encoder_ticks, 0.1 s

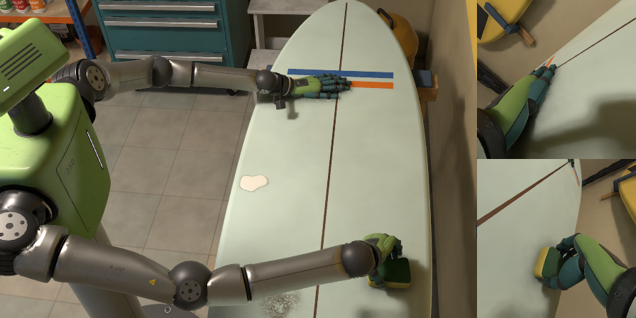R joints 68 5 -49 30 77 -56 -84, 773 -58 915, 40 -4 -92, 11 99 0, 55, tips 15 7 125, 21 76 126, 4 76 126, -13 75 122, -27 75 109. L joints 22 54 -28 63 34 -14 29, 636 591 831, 43 11 -90, -87 -22 -44, 30, tips 55 -105 73, 27 -145 95, 4 -155 99, -18 -146 96, -40 -123 84. Camera 625 -769 2075, -14 66 -73, 99 10 -10
2825,2104,1486,2387,2925,1410,1093,55,15,7,125,21,76,126,4,76,126,-13,75,122,-27,75,109,2302,2667,1733,2769,2431,1892,2383,30,55,-105,73,27,-145,95,4,-155,99,-18,-146,96,-40,-123,84

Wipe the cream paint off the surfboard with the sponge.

2828,2101,1486,2381,2925,1410,1092,8,18,47,116,20,58,121,4,67,123,-13,72,122,-27,74,109,2314,2664,1711,2753,2444,1888,2375,29,55,-104,75,27,-144,96,4,-152,102,-18,-143,100,-40,-123,85
